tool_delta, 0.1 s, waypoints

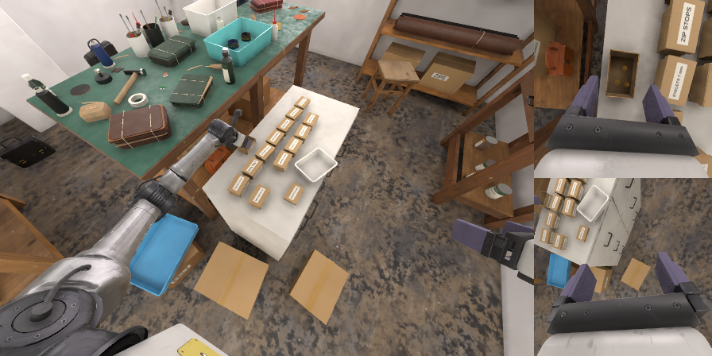R 415 340 78, -5 75 65, 100 8 -1, 94. L -117 636 567, 32 82 48, 84 0 -55, 70. Base. Head 26 60. Camera 720, 0 87 50, 100 0 0

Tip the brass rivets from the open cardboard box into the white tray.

R500500500 L500500499500500500500 B500501500
